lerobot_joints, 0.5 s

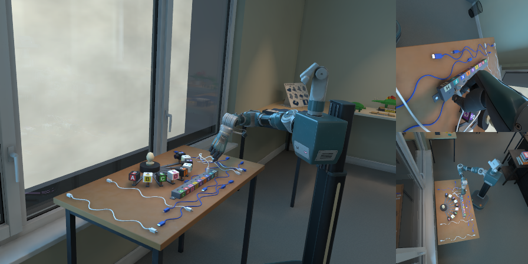R joints 47 73 -47 127 70 -71 -26, 457 -243 95, 25 -38 -89, 40 88 -26, 0, tips 27 38 124, 16 56 126, 7 46 62, -10 43 56, -22 42 51. Torso joints 625. Base. Camera 1023 1411 714, -26 -93 -26, -97 25 7
{"j1.pos": 47.5, "j2.pos": 72.9, "j3.pos": -46.7, "j4.pos": 126.8, "j5.pos": 70.5, "j6.pos": -71.0, "j7.pos": -26.3, "grip.pos": 0, "thumb_x.pos": 27.2, "thumb_y.pos": 38.0, "thumb_z.pos": 123.8, "index_x.pos": 15.8, "index_y.pos": 56.2, "index_z.pos": 125.9, "middle_x.pos": 6.8, "middle_y.pos": 45.6, "middle_z.pos": 62.1, "ring_x.pos": -9.7, "ring_y.pos": 43.1, "ring_z.pos": 55.6, "little_x.pos": -21.9, "little_y.pos": 41.6, "little_z.pos": 50.8, "t1.pos": 625.1, "forward.pos": 0.0, "left.pos": 0.0, "turn_left.pos": 0.0}

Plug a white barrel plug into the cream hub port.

{"j1.pos": 45.5, "j2.pos": 81.8, "j3.pos": -40.7, "j4.pos": 131.3, "j5.pos": 92.1, "j6.pos": -66.4, "j7.pos": -8.3, "grip.pos": 0, "thumb_x.pos": 21.9, "thumb_y.pos": 59.2, "thumb_z.pos": 115.4, "index_x.pos": 20.6, "index_y.pos": 32.2, "index_z.pos": 115.6, "middle_x.pos": 6.8, "middle_y.pos": 44.7, "middle_z.pos": 62.0, "ring_x.pos": -9.8, "ring_y.pos": 43.4, "ring_z.pos": 55.5, "little_x.pos": -21.4, "little_y.pos": 41.2, "little_z.pos": 51.2, "t1.pos": 625.1, "forward.pos": 0.0, "left.pos": 0.0, "turn_left.pos": 0.0}
